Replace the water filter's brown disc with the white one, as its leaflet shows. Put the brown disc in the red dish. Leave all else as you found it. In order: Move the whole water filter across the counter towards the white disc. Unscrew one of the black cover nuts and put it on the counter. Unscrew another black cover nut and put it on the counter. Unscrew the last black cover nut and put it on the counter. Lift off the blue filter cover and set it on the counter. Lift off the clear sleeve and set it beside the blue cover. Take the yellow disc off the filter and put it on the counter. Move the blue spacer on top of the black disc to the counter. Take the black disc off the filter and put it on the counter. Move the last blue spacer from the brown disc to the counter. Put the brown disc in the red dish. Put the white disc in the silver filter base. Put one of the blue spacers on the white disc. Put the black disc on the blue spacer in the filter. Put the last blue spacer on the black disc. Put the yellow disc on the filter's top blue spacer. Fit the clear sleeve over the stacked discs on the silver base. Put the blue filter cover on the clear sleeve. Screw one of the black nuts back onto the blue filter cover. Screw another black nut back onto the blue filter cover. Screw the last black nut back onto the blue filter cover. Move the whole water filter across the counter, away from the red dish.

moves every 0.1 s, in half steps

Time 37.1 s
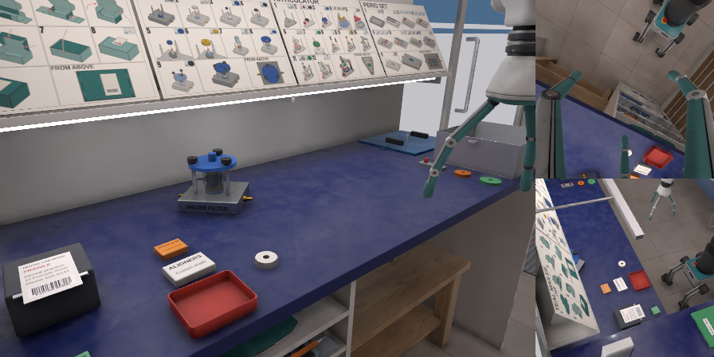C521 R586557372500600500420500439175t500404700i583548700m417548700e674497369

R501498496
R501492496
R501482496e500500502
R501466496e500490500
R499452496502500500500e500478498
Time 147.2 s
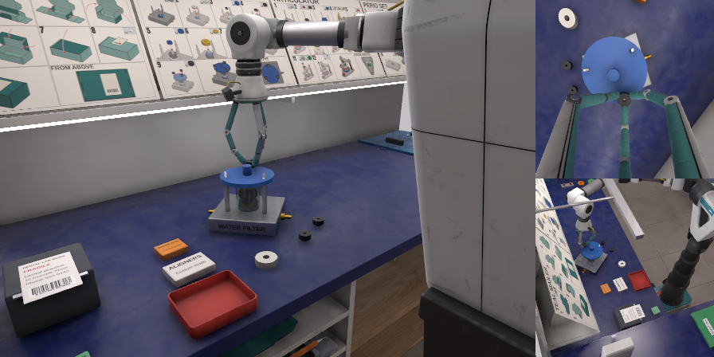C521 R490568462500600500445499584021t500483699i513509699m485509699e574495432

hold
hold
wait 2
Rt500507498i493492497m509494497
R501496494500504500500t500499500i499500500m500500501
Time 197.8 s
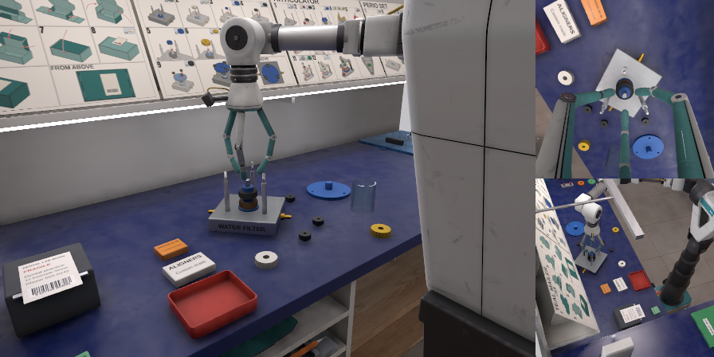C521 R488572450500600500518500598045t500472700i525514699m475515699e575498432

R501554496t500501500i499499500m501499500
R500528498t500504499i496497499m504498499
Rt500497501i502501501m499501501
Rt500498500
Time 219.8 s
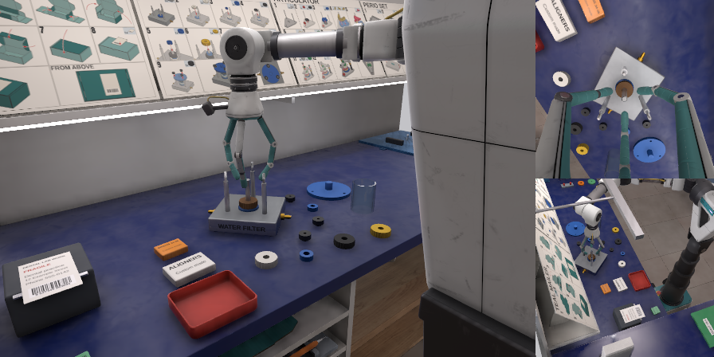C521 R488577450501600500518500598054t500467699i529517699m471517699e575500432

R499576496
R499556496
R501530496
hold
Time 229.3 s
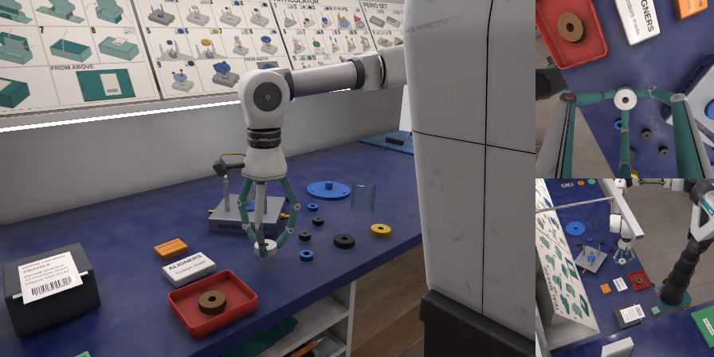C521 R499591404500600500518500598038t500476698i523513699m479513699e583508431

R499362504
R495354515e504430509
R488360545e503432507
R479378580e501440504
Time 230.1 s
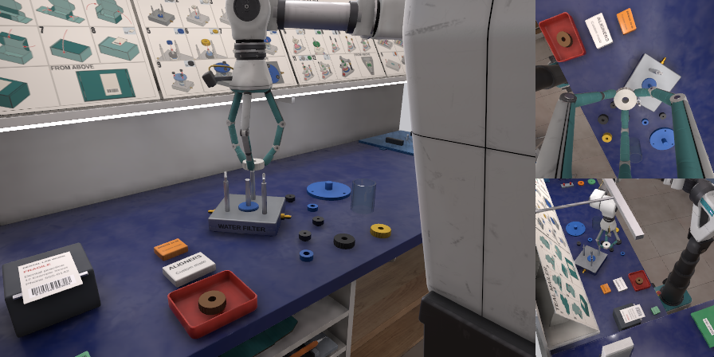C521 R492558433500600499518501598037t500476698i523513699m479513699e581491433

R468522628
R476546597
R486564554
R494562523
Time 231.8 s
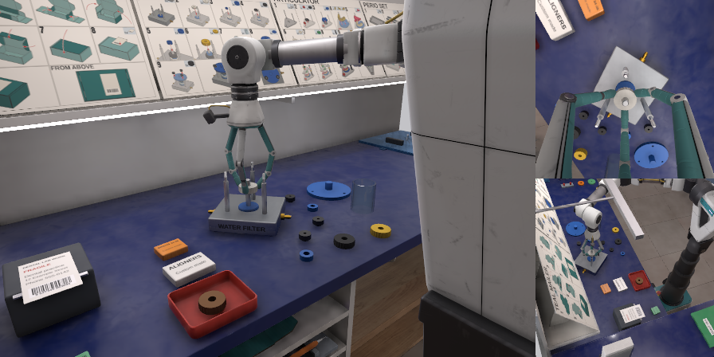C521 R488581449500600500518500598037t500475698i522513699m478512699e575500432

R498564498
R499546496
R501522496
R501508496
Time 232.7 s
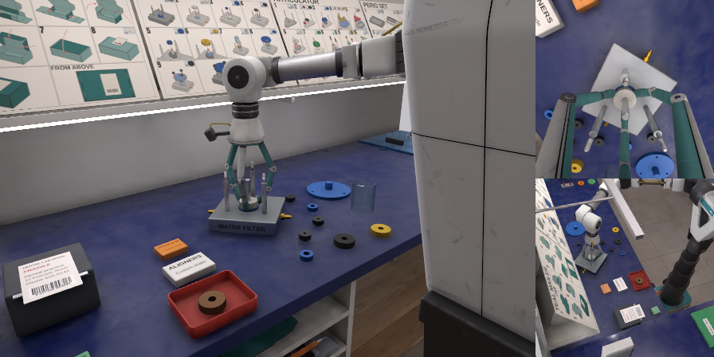C521 R488589449500600500519500598039t500475699i523513699m478513699e575504431

R500498498500504500500t500499500i501501500m499501500
R501496496500502500500t500498500i501501500m498501500
R501490496t500497500i502501500m498501500
R501470496t500495500i504502500m495503500
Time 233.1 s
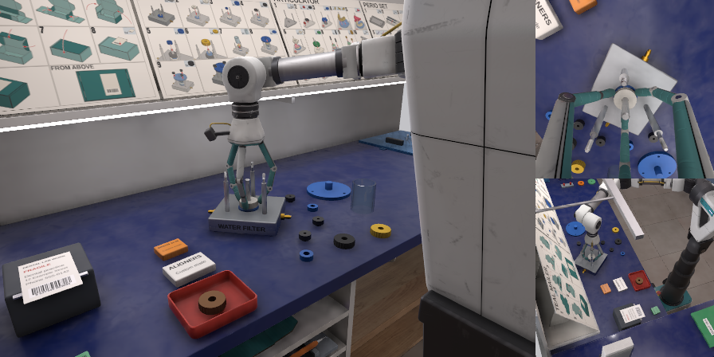C521 R488589449500600500521500598044t500472699i525515699m476514699e575504431

R498446498t500495500
R498412498
R501388496
R503376492m499500500
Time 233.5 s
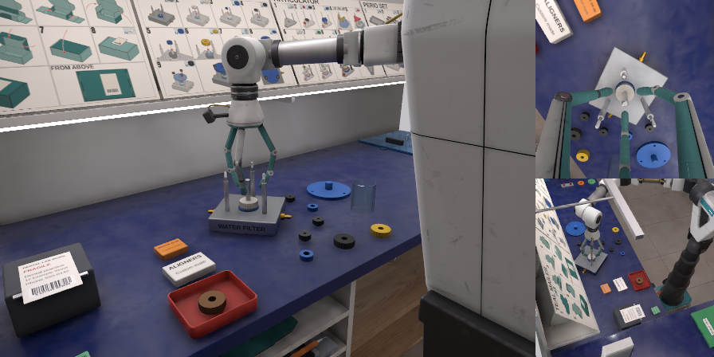C521 R488579449500600500521500598053t500467699i528517699m472517700e576499432

R511382484
R530414457
R552450428
R576480398500498498500t500499501
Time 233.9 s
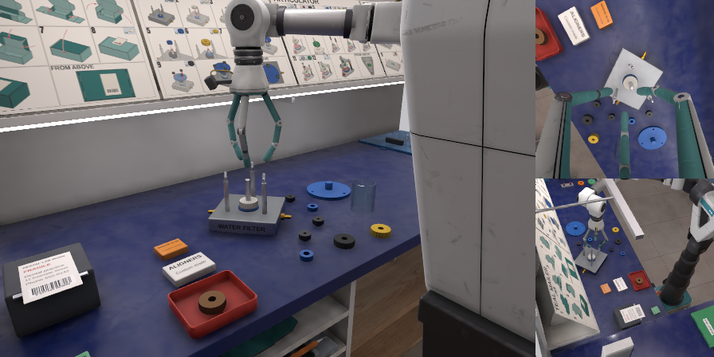C521 R492561444499600500521500598053t500467699i528517699m471517700e581492433

R592492379e590496498
R599504370
R597516370498498500500
R589548380
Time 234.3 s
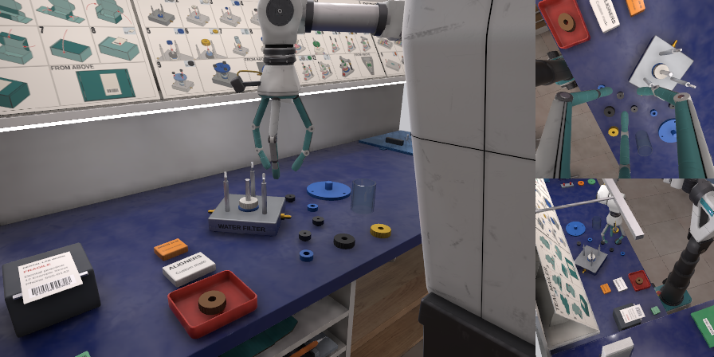C521 R508561423499600501520499598054t500466700i528517699m471517700e597492432

R576584398498496500500
R552618428
R530632457
R512616478e508544491
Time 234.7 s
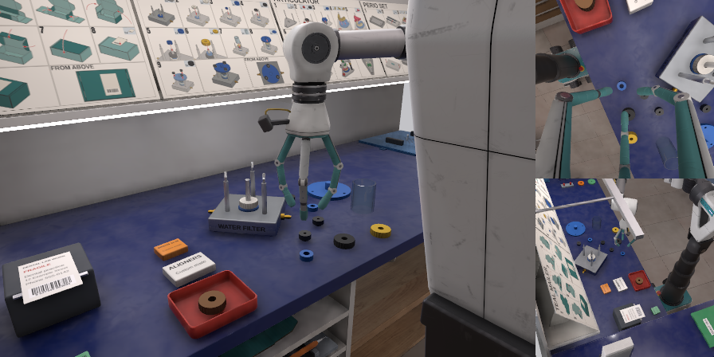C521 R519579409499600501519500598054t500466700i528517699m471517700e605500430

R504588489498498498500
R499550494
R498524498
hold
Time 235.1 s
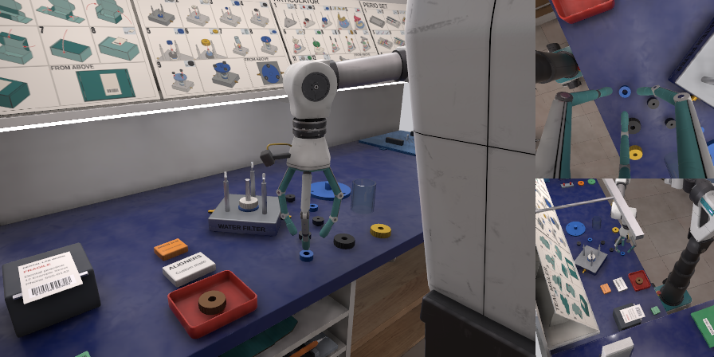C521 R519591408501600500518500598054t500466700i528517699m471517700e604504429

R500500498
hold
hold
R498518498t500506500i497498501m504498500
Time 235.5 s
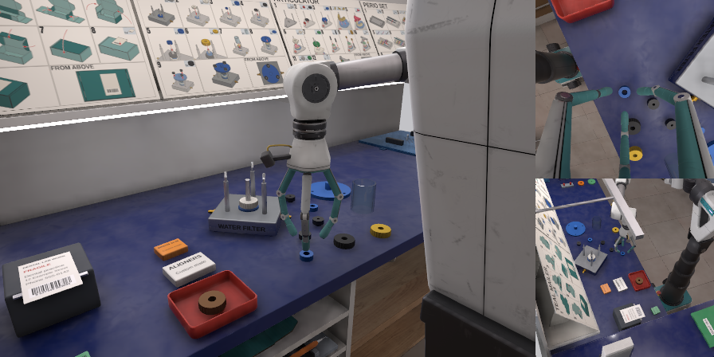C521 R519591408500600500518500598054t500466700i528517699m471517700e604504429

R498538498
R498552498i496498500m504498500
R498546498t500504499i496497499m504498499
R498530498t500501500i498499500m502499500
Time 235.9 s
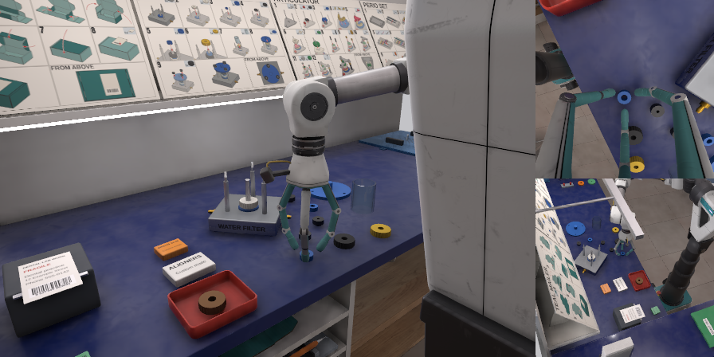C521 R519599408501600500518500598041t500474699i523514699m476514699e603508429

R501514496
hold
hold
hold
Rt500504500i497498500m502499500
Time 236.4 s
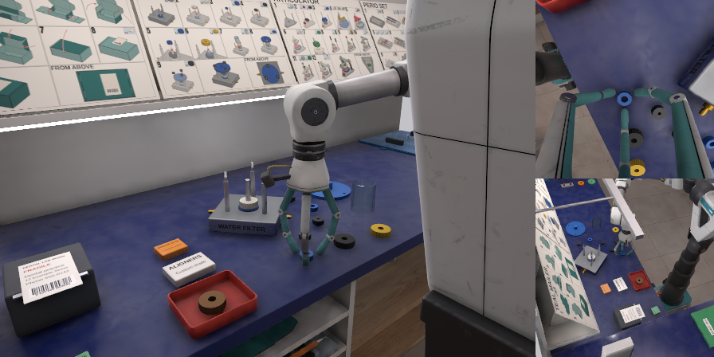C521 R519601408500600500518500598042t500473700i523514700m477514699e603509429

Rt500506500i495497500m507496500
Rt500506500m504498500
Rt500506500i495497500m504498500
Rt500501500i499499500m501500500
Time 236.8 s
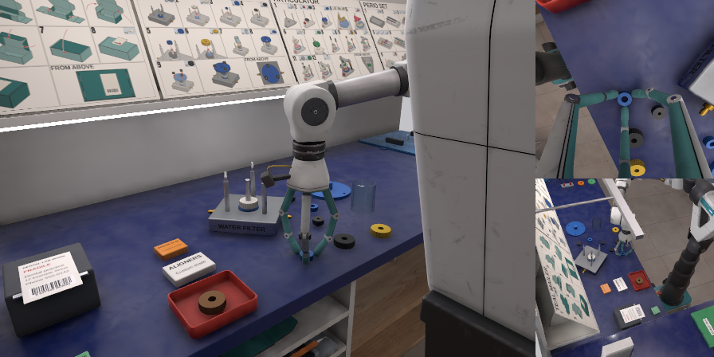C521 R519600408500600500518500598029t500480700i518511700m482511699e603509429

Rt500505498i494496498m507496498
Rt500502500i498499500m501499500
Rt500503499i496498499m503498499
Rt500508498i490494497m509495497
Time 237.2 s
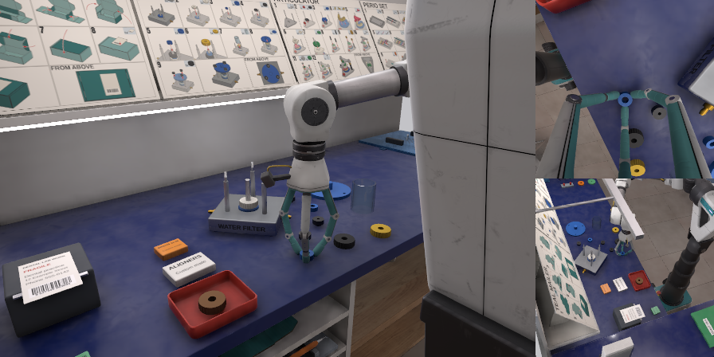C521 R519600408500600500518500598025t500482700i516510700m484510699e603509429

Rt500513495i484490493m516491494
R498494498t500513496i483490493m516491494
R498478498
R498456498
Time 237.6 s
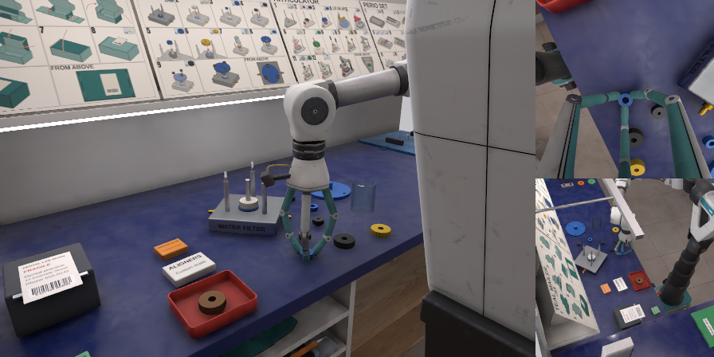C521 R519600408500600500518500598021t500484698i515509699m485509699e603508429

R500424498
R500396498i484489493m516492494
R498376500
R493366505e507440507
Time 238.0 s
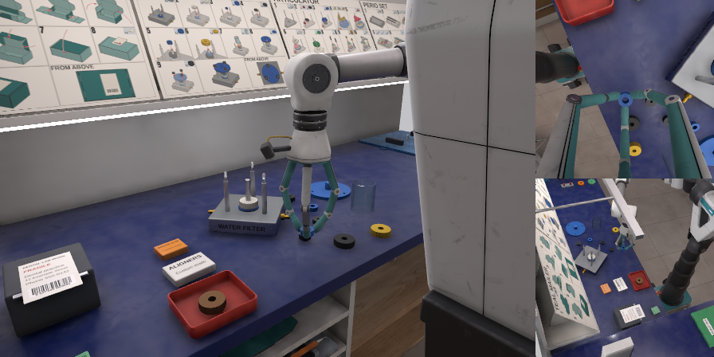C521 R519584408500600500518500598021t500484698i515509699m485509698e605502429

R477366524500500500500
R461372546
R439400574
R423430596
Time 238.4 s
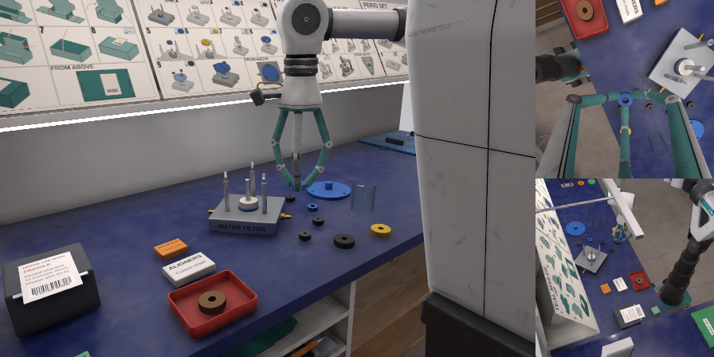C521 R515565414500600500518500598021t500484698i515509699m485509698e601493431

R413464610
R410484615
R410496615
R412504612
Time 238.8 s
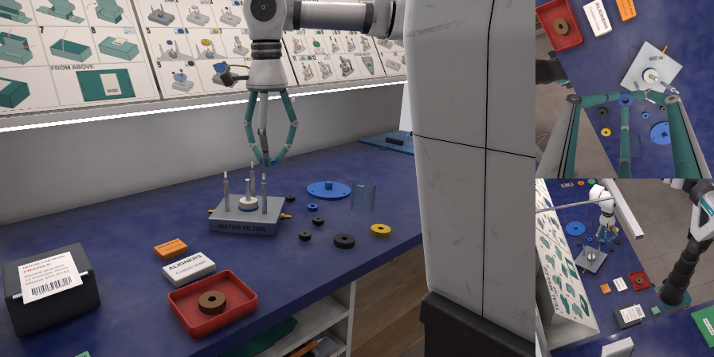C521 R499558435500600499518501598021t500484698i515509699m485509698e587492433

R428526590
R447552565
R471564535i483490493m516493494
R489560514
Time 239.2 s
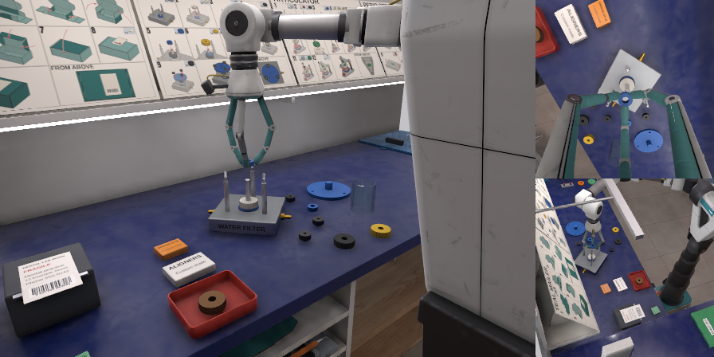C521 R488565449501600499518501598021t500484698i515509699m485509698e575494432

R498540502
hold
R500506498
hold
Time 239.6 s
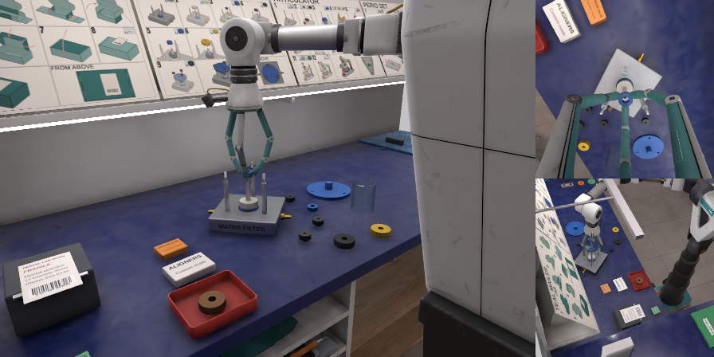C521 R488571450500600500518500598021t500484698i516509699m486510698e575497432

hold
hold
R499500494
R499502492
R499510492
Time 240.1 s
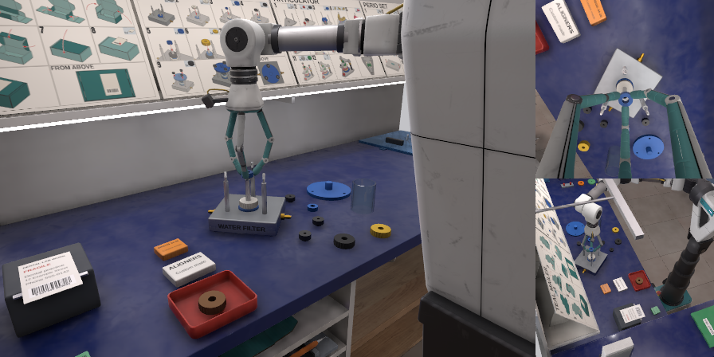C521 R488571449500600500518500598021t500484698i516509699m486510698e575497432

R501518494
R501532496t500511497i482491494
R500544498
R498554498
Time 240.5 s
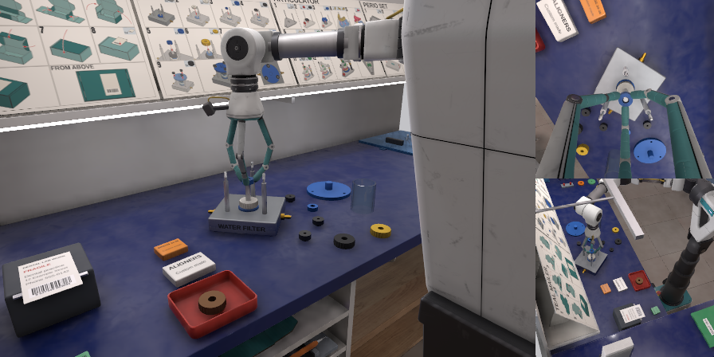C521 R488575449500600500518500598021t500484699i515509699m485510698e575499432

R498558498i482490493
R498546498
R501532496
R501514496
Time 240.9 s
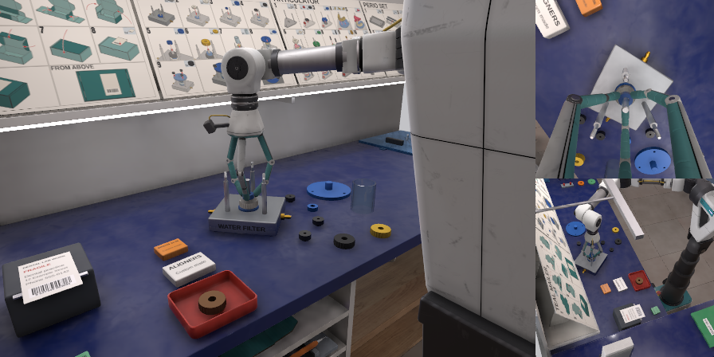C521 R488585449500600500518500598021t500484699i515509699m486510698e575503431

hold
hold
hold
R498498498500504500500t500508498i486492495m512494497
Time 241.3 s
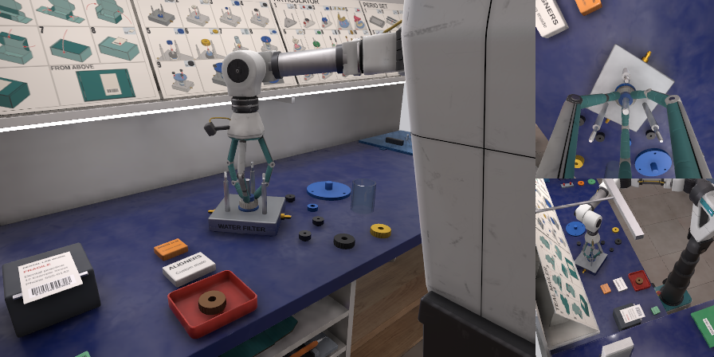C521 R488586449500600500518500598021t500484699i515509699m485510698e575504431

R498498498500506500500t500503499i495497498m504498499
R499498496500506500500t500499500i501500500m499500500
R501498496500504500500t500499500i501501500m499501500
R501496496t500498500i501501500m499501500
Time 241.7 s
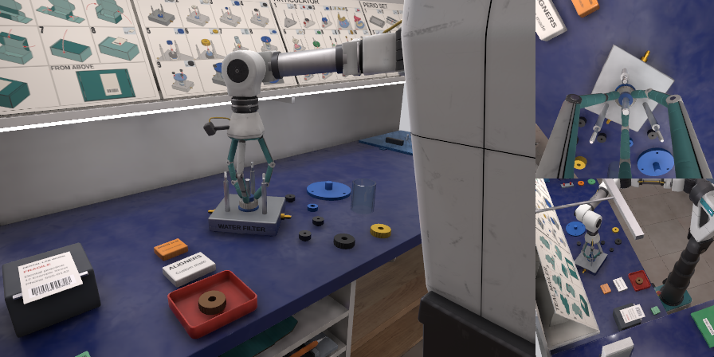C521 R488586449500600500521500598025t500483699i517510699m484510699e575504431

R500490498t500498500i502501500m498501500
R498474498t500494500i505503500m495503500
R498452498t500488500i509505500m490505500e504476503
R499420496t500487500i510505500m490505500e503460505
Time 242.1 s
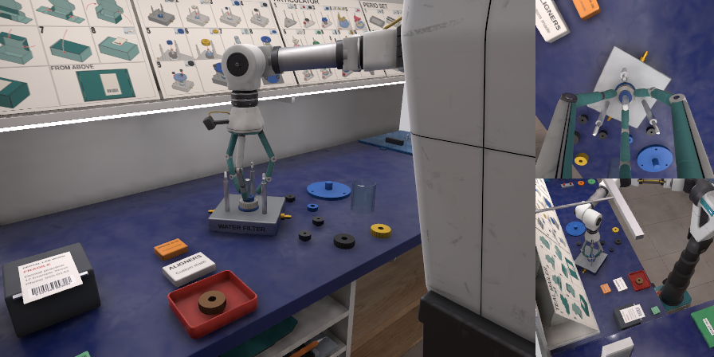C521 R488581449500600500521500598042t500473699i524514699m476514699e575502431

R501396496
R507388493
R516396489
R543424475
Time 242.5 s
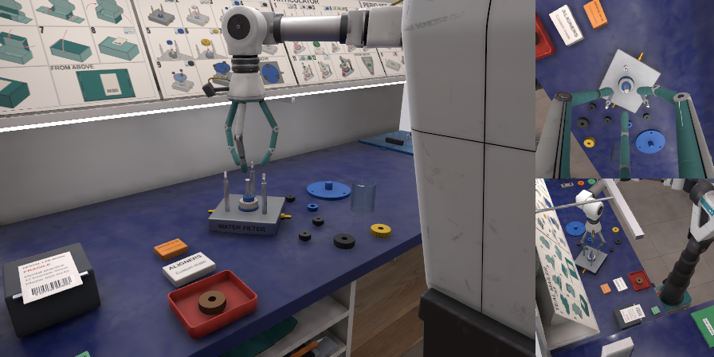C521 R489564448499600500521500598053t500467699i529517699m472517699e577494432

R573456459
R606482442500498498500
R624492433
R633496429
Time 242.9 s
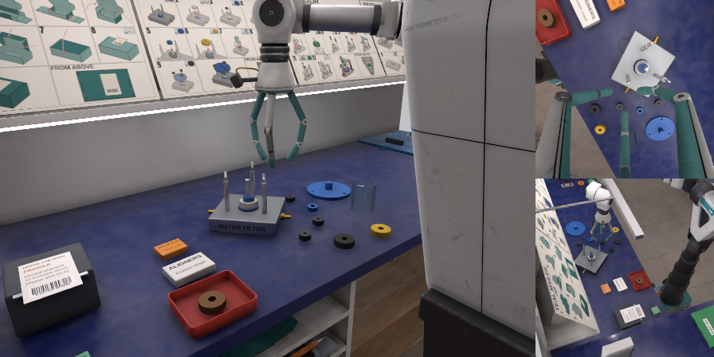C521 R507560439500600501520499598053t500467699i529517699m472517699e593492432

R636500425498498500500
R636510425
R631526429
R613558438498498498500
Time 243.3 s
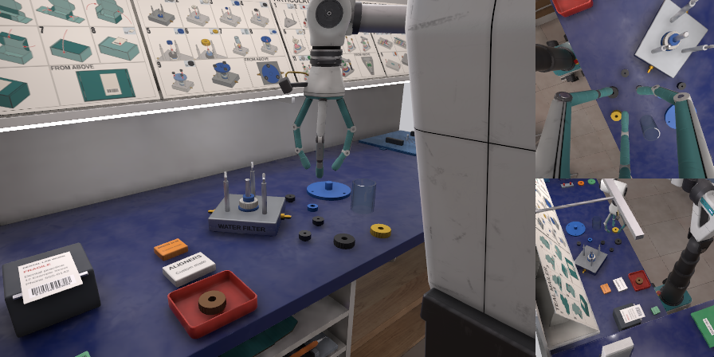C521 R530563427499600501520500598053t500467699i529517699m472517699e617492427

R591590448
R559616464498498498500e556522472
R532622480
R512604490
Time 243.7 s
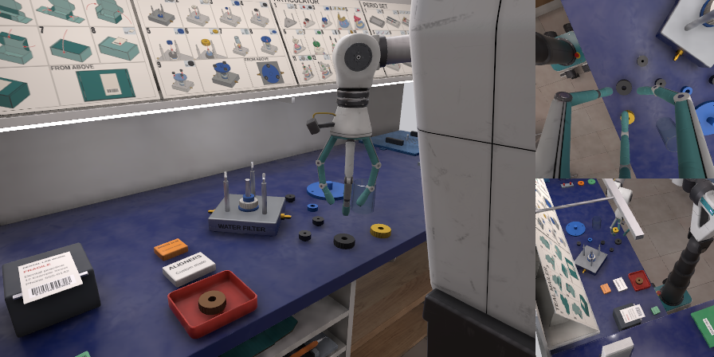C521 R541582421500600500519500598053t500467699i529517699m472517699e628496422

R503578494500498500500
R501544496
R499520496
hold
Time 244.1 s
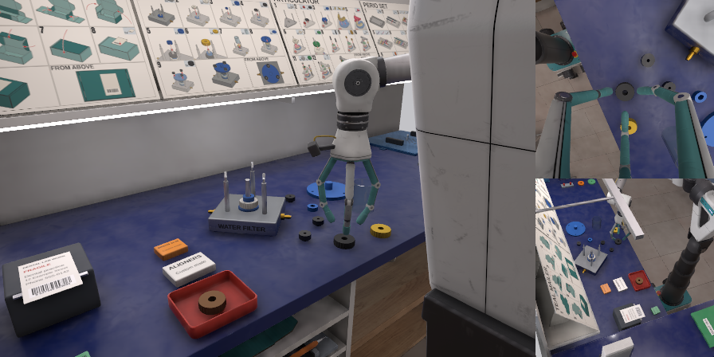C521 R541591421500600500518500598053t500467699i529517699m472517699e628499422

R498500498
hold
hold
R498518498
R498538498
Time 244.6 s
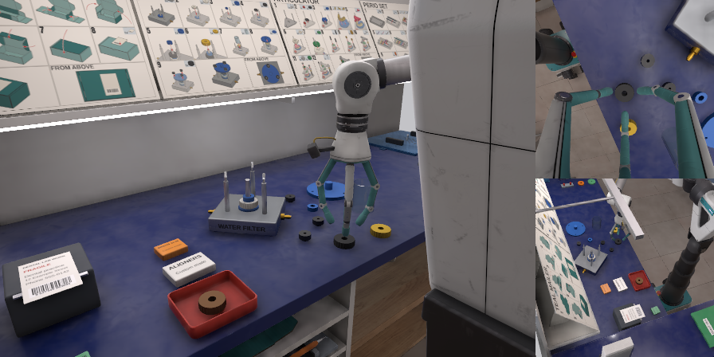C521 R541592421500600500518500598053t500467699i529517699m472517699e628500422

R498552498
R500548498
R500530498
hold
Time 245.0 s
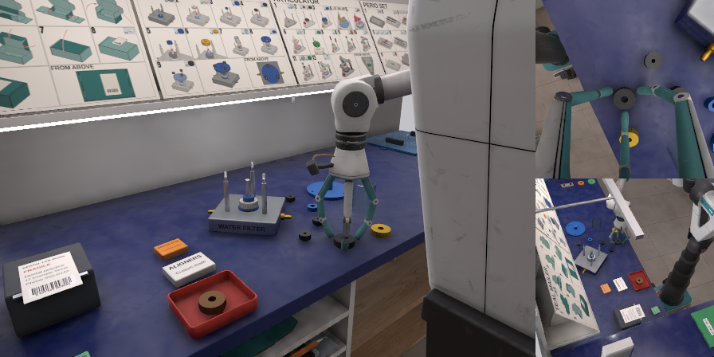C521 R541600421500600500518500598053t500467699i529517699m472517699e626503422

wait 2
Rt500502500i498499500m501499500
Rt500504500i496498500m503498500
hold
Rt500504500i496498500m503498500
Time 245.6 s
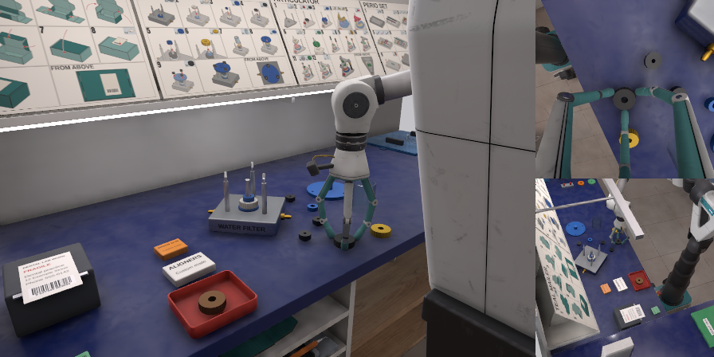C521 R541600421500600500518500598046t500471699i526515699m474515699e626503422

Rt500504500i496498500m503498500
Rm503498500
Rt500501500i497498499
Rt500506499i491494498m509495498
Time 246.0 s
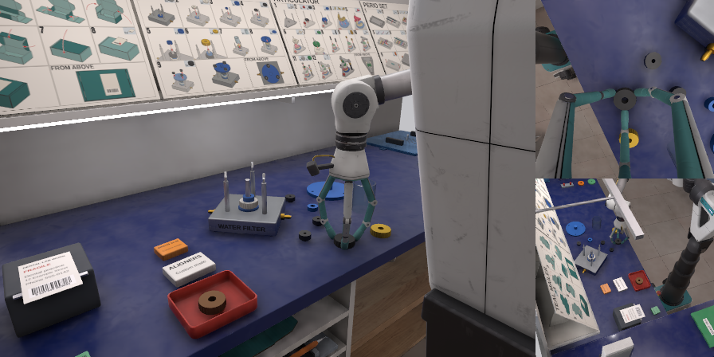C521 R541600421500600500518500598041t500473699i523513699m476514699e626503422

Rt500511497i485491495m515491496
Rt500513496i483491495m516491495
R499494496i484491495
R499476496m516491495
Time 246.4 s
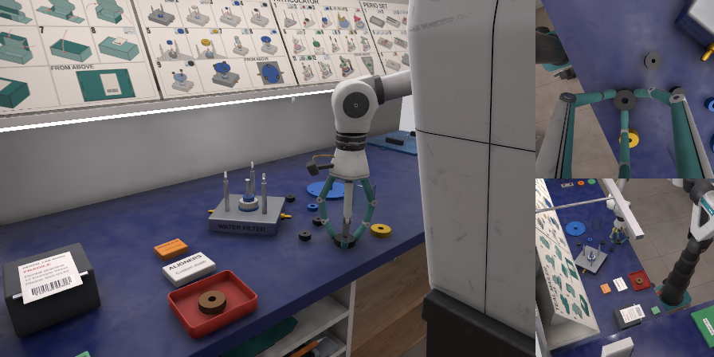C521 R541600421500600500518500598038t500475698i521513699m477513699e626503422

R498452498i485490495
R498416498
R500388498
R494366501
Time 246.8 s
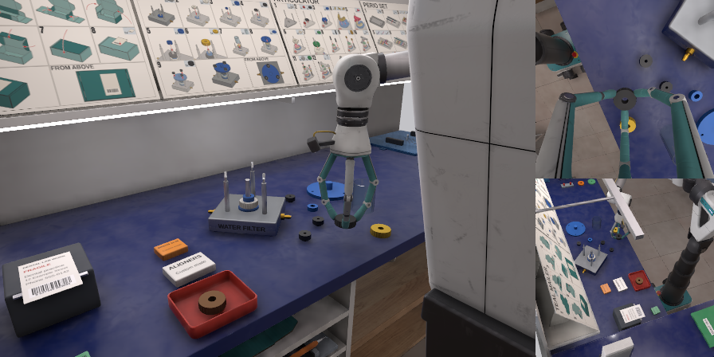C521 R541585422500600500518500598038t500475698i522513699m478513699e628499421

R485356503e499458504
R456362518e470458519
R426376535
R393412551
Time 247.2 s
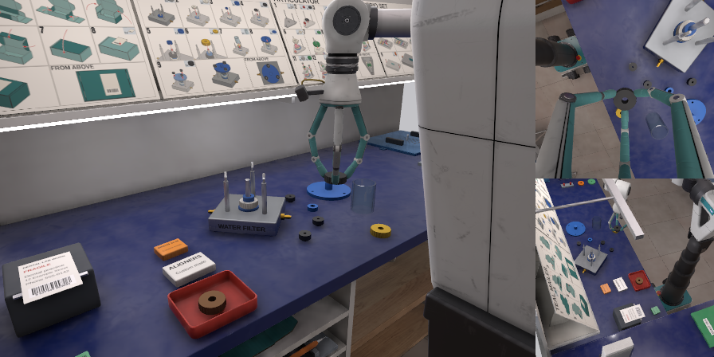C521 R533563426499600500518500598038t500475698i522513699m478513699e623492424

R370446563
R359474570
R357488571
R357496571
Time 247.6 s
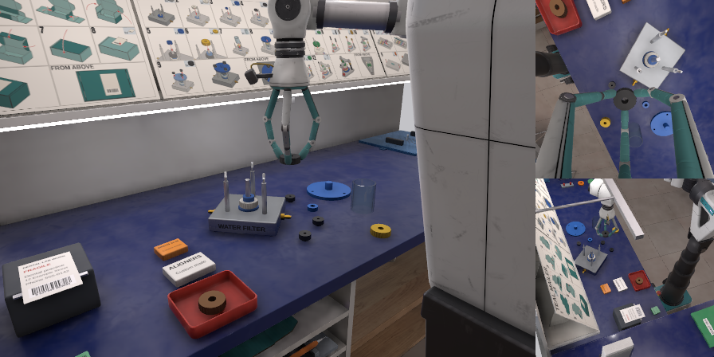C521 R509558438500600499518501598038t500475698i522513699m478513699e600491431

R361504568e366498510
R384526558e384504503
R412548545
R451562525
